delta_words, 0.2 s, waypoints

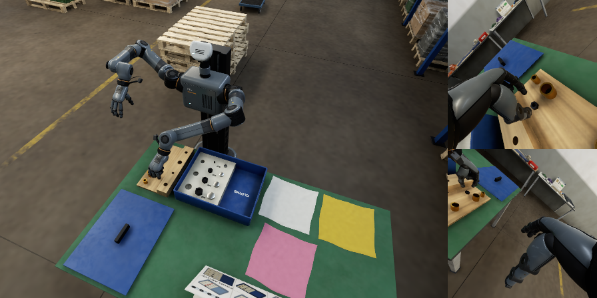R -542 926 1091, 0 100 0, -38 0 -92, 96, tips 17 -13 122, 29 106 123, 6 107 125, -18 107 121. L -322 1079 750, 0 100 1, 52 -1 85, 17, tips 17 -23 123, 26 -70 125, 6 -43 75, -13 -40 67. Base. Camera 1985, 2 76 65, 100 -3 0

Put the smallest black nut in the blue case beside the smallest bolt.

R right 0 L down 6 away 1 tipaway 0t500500500i500500500m500500500r500500500 B500500500
